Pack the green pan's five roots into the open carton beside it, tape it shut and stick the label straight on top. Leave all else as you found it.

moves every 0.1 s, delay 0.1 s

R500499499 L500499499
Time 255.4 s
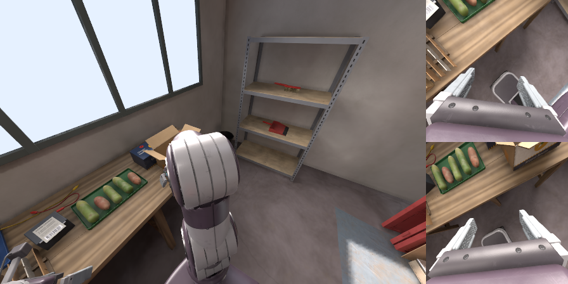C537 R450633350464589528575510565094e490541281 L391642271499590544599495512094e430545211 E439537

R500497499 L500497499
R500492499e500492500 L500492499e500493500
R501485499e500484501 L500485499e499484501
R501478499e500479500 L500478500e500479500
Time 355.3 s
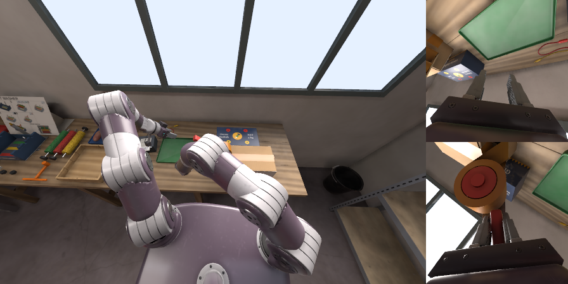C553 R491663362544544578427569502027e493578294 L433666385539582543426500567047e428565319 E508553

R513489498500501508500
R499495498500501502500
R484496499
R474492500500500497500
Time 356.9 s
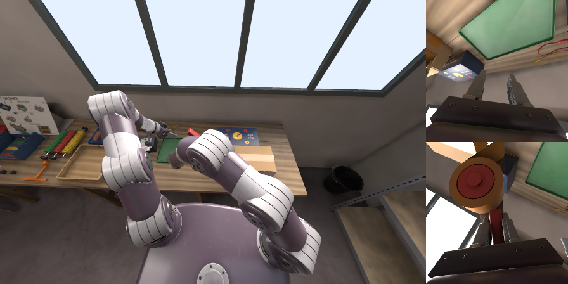C553 R482654363540549578421561502026e494572290 L434666385539582543426500567047e428565319 E508553

hold
hold
R499486498
R499473499500499498500
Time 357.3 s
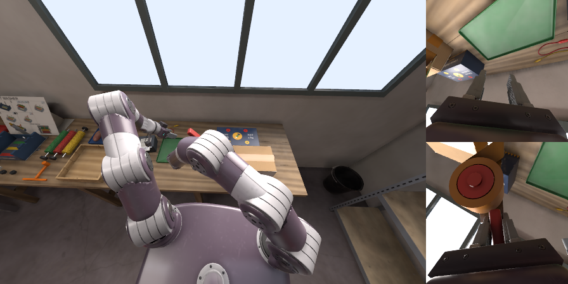C553 R482654363541548577421562503026e493573290 L434666385539582543426500567047e428565319 E508553

R506462501499496495500
R517460504497492491500
R533476508495487486500
R546496510493483481500
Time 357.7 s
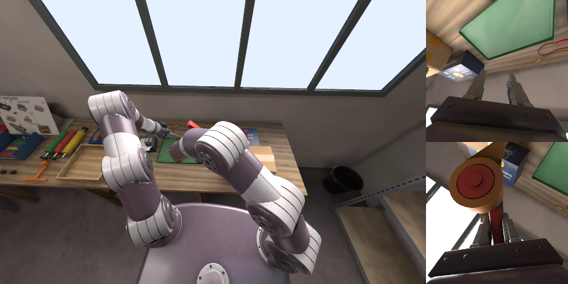C553 R486639365538547580427568494026e500563287 L434666385539582543426500567047e428565320 E508553

R552508511492481479500
R552512510492481479500
R552514509492481479500
R553514509492482479500
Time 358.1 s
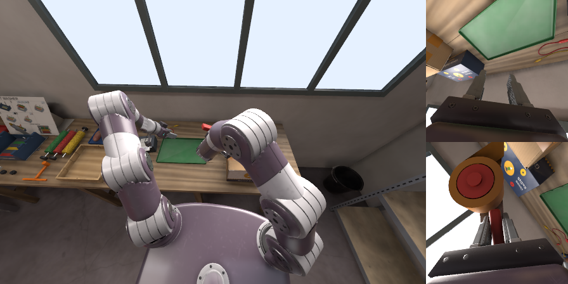C553 R507643370526547584455584468026e512557290 L433666385539582543426500567047e428565319 E508553

R553514509492482479500
R553515509492482479500
R553516509492482479500
R554517509492482479500
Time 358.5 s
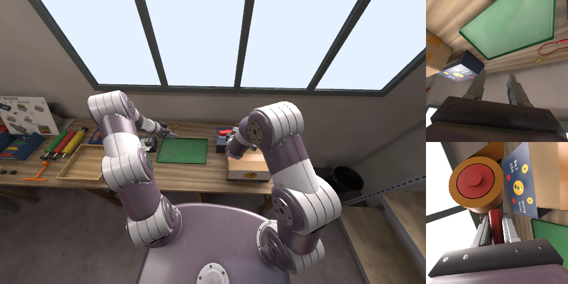C553 R529650375516550585493586450026e527557297 L433666385539582543426500567047e428565319 E508553

R554517509492481479500
R554517509493481479500
R555517510493481478500
R554517510493482479500
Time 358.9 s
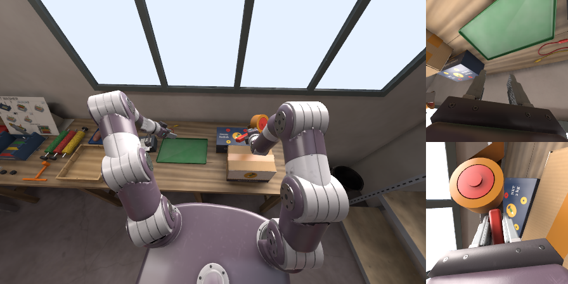C553 R550658380507557582534576444026e544560303 L433666385539582543426500567047e427565319 E508553

R554517510493482479500
R554518510494481479500
R554518509494481480500
R554519509494482480500
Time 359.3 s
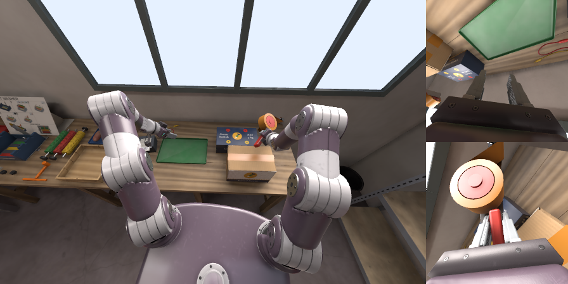C553 R572666384502565576569554452026e561566308 L433666385539582543426500567047e427565319 E508553

R553523509494483480500
R550528508494483481500
R546532508495485483500
R542536508496486484500
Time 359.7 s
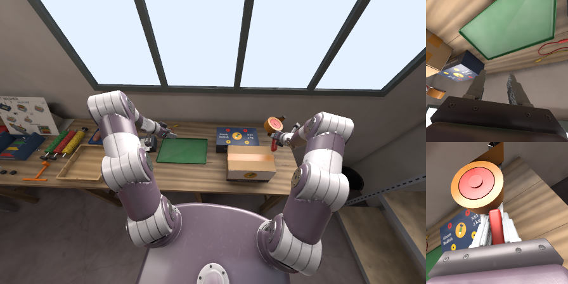C553 R594678388501573568591527470026e574577311 L433666385539582543426500567047e427565319 E508553

R540540507496486485500
R538542507496487486500
R532545506497490488500
R525548505499493491500
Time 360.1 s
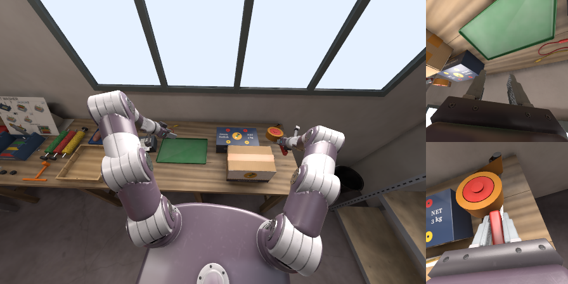C553 R610696391503578562599505488026e584595315 L433666385539582543426500567047e427565319 E508553

R513549503500496495500
R505546501
R501534500502500500500
R499523499
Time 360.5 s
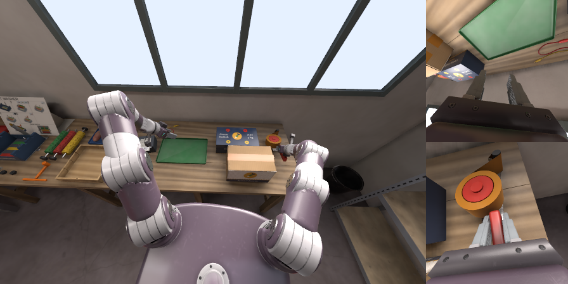C553 R615717392505579562600499494026e587617316 L433666385539582543426500567047e427565319 E508553

R498518498
R498516498499500502529
R498510497
hold
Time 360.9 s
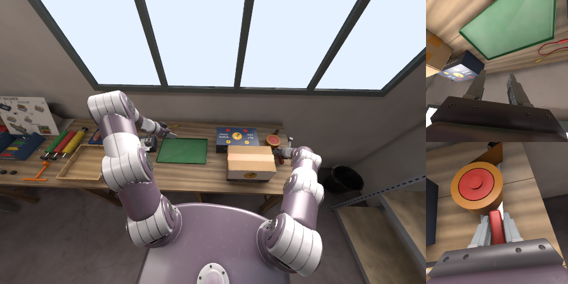C553 R615724393504578563600500494046e587629315 L433666385539582543426500567047e427565319 E508553

hold
hold
hold
hold
hold
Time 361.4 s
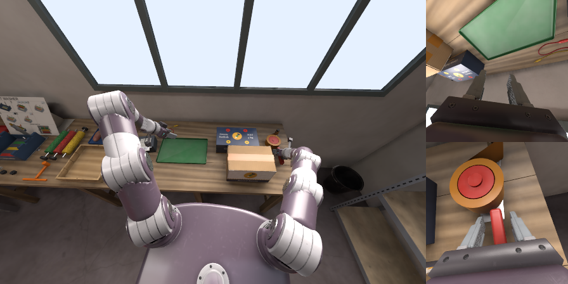C553 R615725393504578562600500494055e587629315 L433666385539582543426500567047e427565319 E508553

hold
hold
R500498497
hold
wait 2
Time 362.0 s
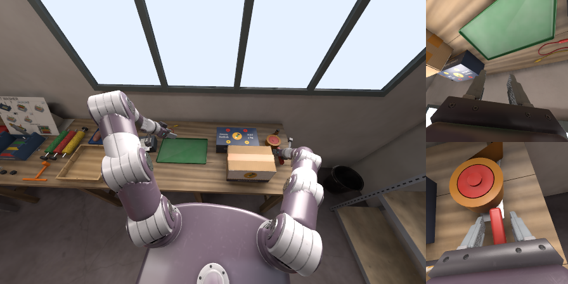C553 R615725392504578562600500494055e587629315 L433666385539582543426500567047e427565319 E508553

R499490492 L493502497499496496500
R498480485 L486506496497490492500
R498470480 L478511494495485487500
R497464478 L472513492494481483497
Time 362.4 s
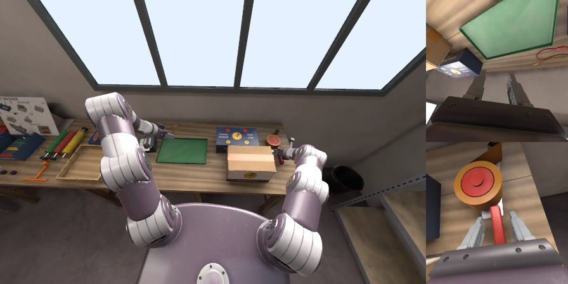C553 R615720389504578562600500494055e588622315 L429668384541580544420508560047e424567319 E508553

R497455480500500500500 L469514492494479482500
R497448484 L468515493494478482500
R497445488 L468515493493478482500
R498447492 L469515493493478481500
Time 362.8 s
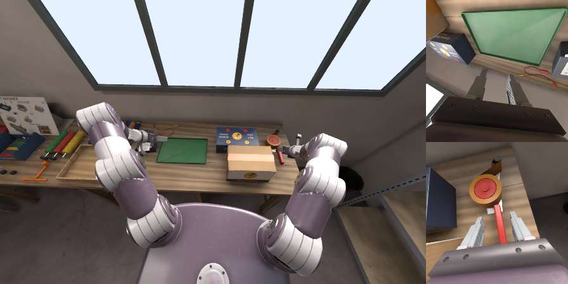C553 R615700382504578562600500493055e589601312 L417674381547572550412535532044e413575319 E508553

R499457495 L469515493493478482500
R499469498 L469515493493478482500
R499483499 L469514493494478482500
L468514493494478482497
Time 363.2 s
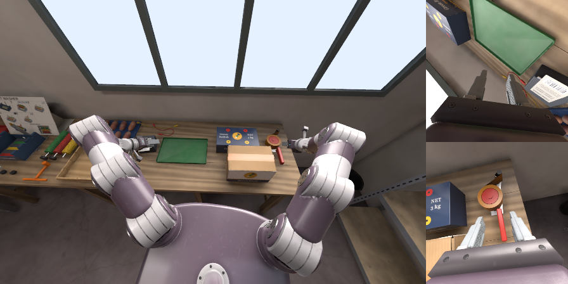C553 R614684381504578562600500493055e588585309 L403681379549565558421561499044e402585317 E508553

L468515493493479482500
L468515493493479482500
L468515493493478482500
L467515493493478483500
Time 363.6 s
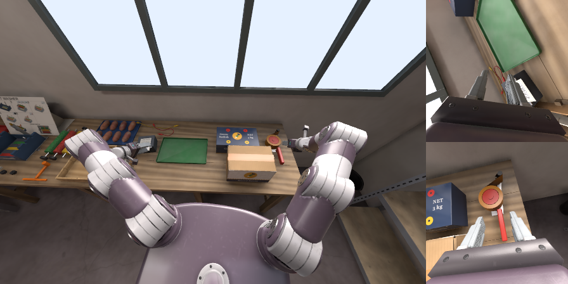C553 R614684381504578562600500494055e587584309 L389688376546558567445578470041e393596312 E508553

L467515493493478483500
L468515493494478483500
L467515493494478482497
L469514493494480483497
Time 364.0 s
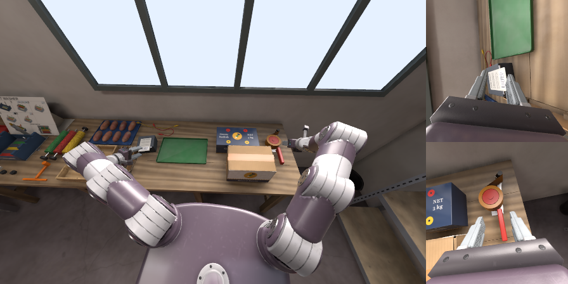C553 R614684381504578562600500494055e588584309 L375694374538554575480584450039e387606307 E508553

L475512494495483486500
L482508496496487491500
L491503498498493495500
L498500499
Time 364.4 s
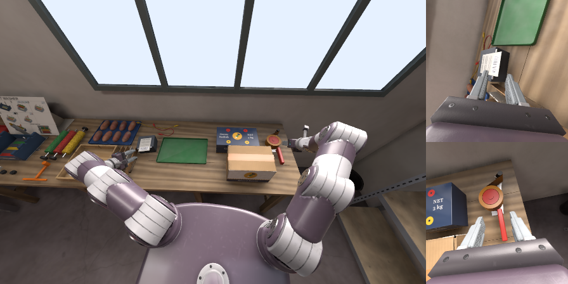C553 R614684381504578562600500494055e588584309 L365699372531553579508581442038e384615303 E508553

hold
L500498499500500501500
hold
hold
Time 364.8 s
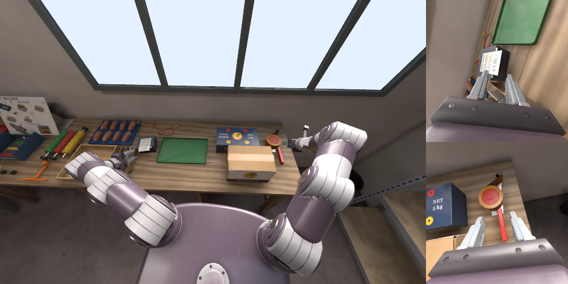C553 R614684381504578562600500494055e588584309 L365699372531553579509581442038e383615303 E508553

R501500499
R502500499 L501498500
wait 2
L501499499
hold
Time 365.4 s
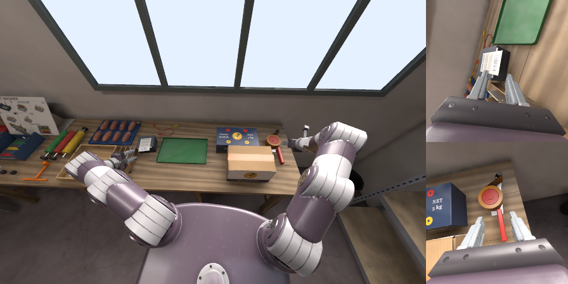C553 R615684381504578562600500494055e588584309 L365699372531553579508581442038e383615303 E508553

L503502504500500500497
L506506513
L509510519
L509512521
L509512521
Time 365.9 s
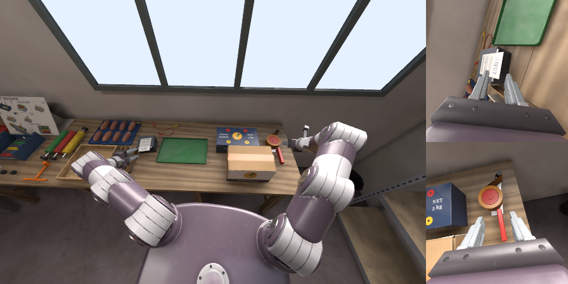C553 R615684381504578562600500494055e588584309 L367702377531553579508581442035e385619306 E508553

L508511519
L507510517
L507510515500500500497
L505504511
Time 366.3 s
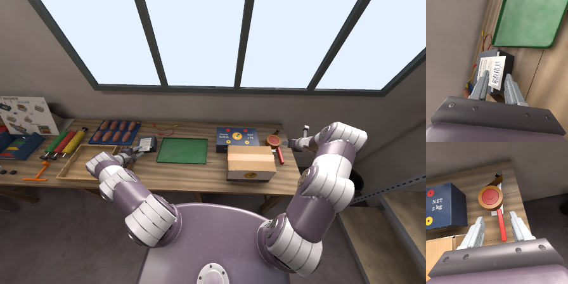C553 R615684381504578562600500494055e588584309 L370707386532553579508581442035e389627310 E508553

L503494505
L501487500
L500486498
L500488498500500500468
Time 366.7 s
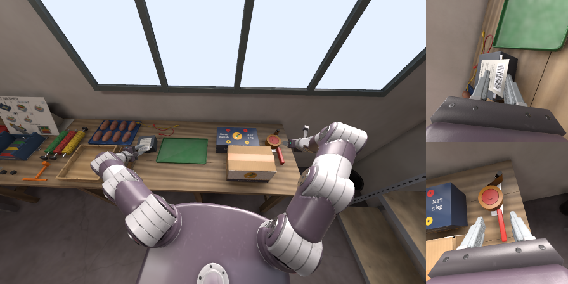C553 R615684381504578562600500494055e588584309 L372707389532553579508581442032e391627312 E508553

hold
L501498499
hold
hold
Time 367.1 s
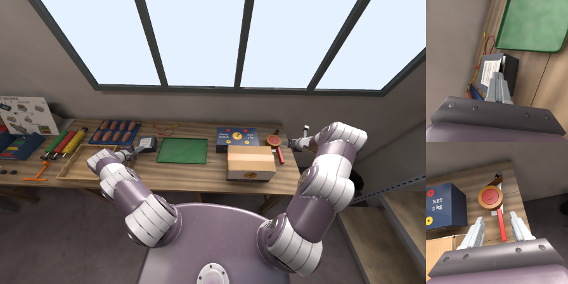C553 R615684381504578562600500494055e588584309 L372704388532554578508581441000e390624312 E508553

hold
L500491503
L500482504
L499474505
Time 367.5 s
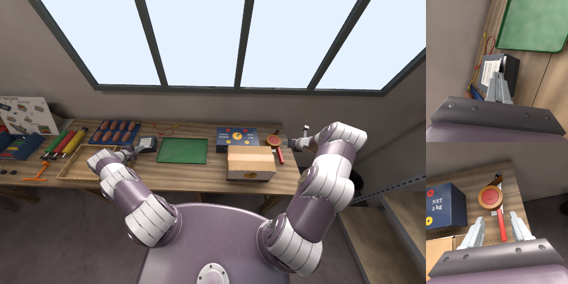C553 R615684381504578562600500494055e588584309 L372703389532553578508581442000e390623312 E508553

L500470507
L499468508
L500467508
L503463506
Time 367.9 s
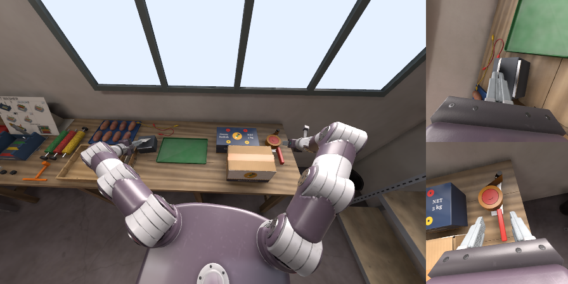C553 R615684381504578562600500494055e588584309 L371691392531553579508581442000e390613314 E508553

L510460503
L527469497
L544479491500502500500
L553485488499502500500
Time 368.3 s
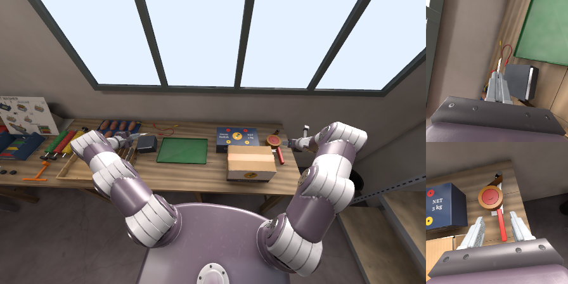C553 R615684381504578562600500494055e588584309 L376677394531553579509581442000e394597315 E508553

L555488488499502500500
L557489487499503500500
L556489487
L555489487499502499500
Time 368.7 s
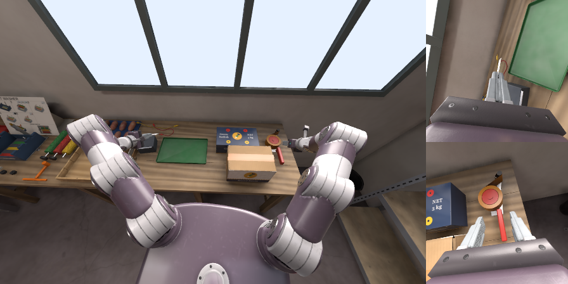C553 R615684381504578562600500494055e588584309 L399672389533554577507580441000e403582316 E508553

L555489487499502499500
L555489487499503500500
L555489487499503500500
L556490487499503499500
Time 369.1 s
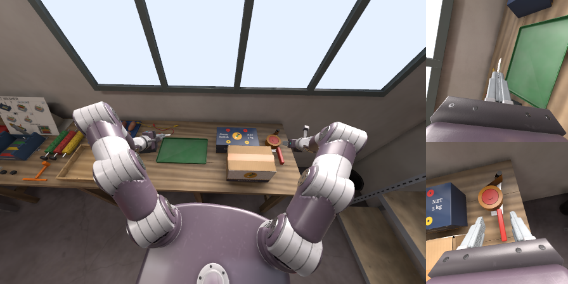C553 R615684381504578562600500494055e588584309 L421667384534555576505580440000e415572317 E508553

L555490487499502499500
L555490487499502499500
L554490487499502500500
L554490488499502500500
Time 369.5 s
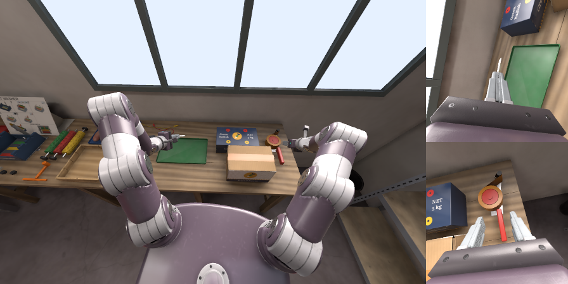C553 R614684381504578562600500493055e587584309 L445663379536556574504579438000e430564318 E508553

L554490488499502499500
L554491487499503499500
Re500501500 L554491487e539490497
L554491487499502500500
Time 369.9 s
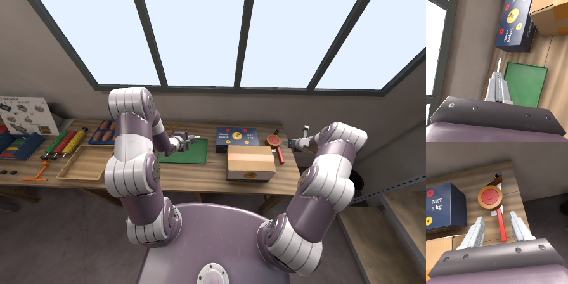C553 R614684381504578562600500493055e587584309 L468659374538557572503578437000e446559316 E508553

L554491488499502500500
L553492488499502499500
L554492487500502499500
L554492487500502500500
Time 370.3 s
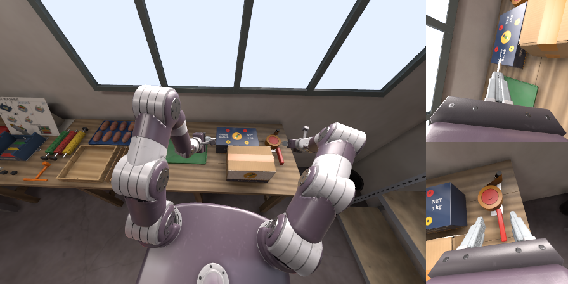C553 R614685381504578562600500493055e587585309 L491657369540559571501577436000e463556312 E508553

L554492487499503500500
L553494487
L553497488499502499500
L553501488499502499500
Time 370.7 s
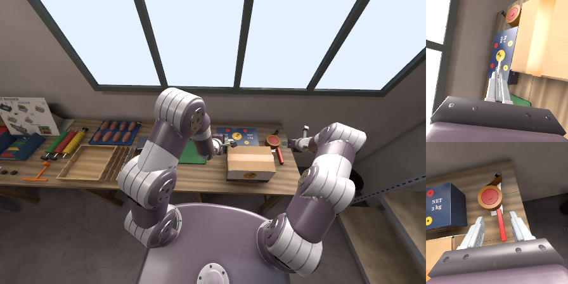C553 R614685381504578562600500493055e587585309 L515654364541559569500576435000e478555304 E508553

L552504488499502500500
L552506488499502500500
L550508488499502499500
L540507490500502499500
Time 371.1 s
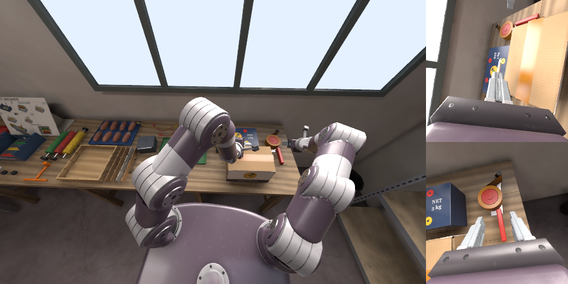C553 R614685381504578562600500493055e587585309 L538656359543560567498575434000e491558300 E508553

L528504493
L514502496500501500500
hold
hold
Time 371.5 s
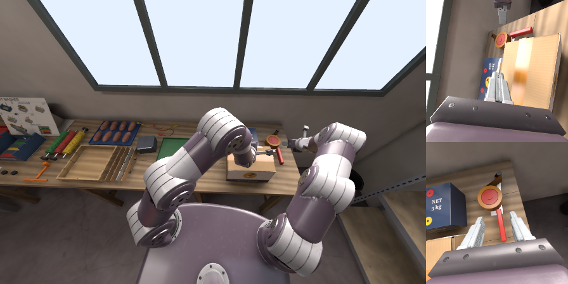C553 R614685381504578562600500493055e586585309 L551658356544561566497575433000e498563298 E508553

hold
hold
hold
L498499500
